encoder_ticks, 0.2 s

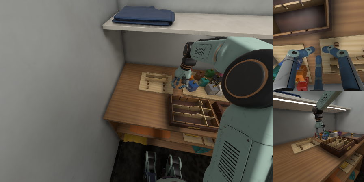R joints -1 23 79 -2 68 -50, 532 7 89, -4 -3 -100, 61 79 -5, 24, tips 0 -20 146, 18 10 147, -17 10 147. Torso joints 122. Base. Camera 64 222 565, 62 10 -78, 16 -99 0
2032,2314,2950,2027,2819,1480,24,0,-20,146,18,10,147,-17,10,147,122,0,0,2048

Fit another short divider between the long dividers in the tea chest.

2005,2345,2896,2028,2840,1611,24,0,-20,146,17,11,147,-18,10,146,122,0,0,2048
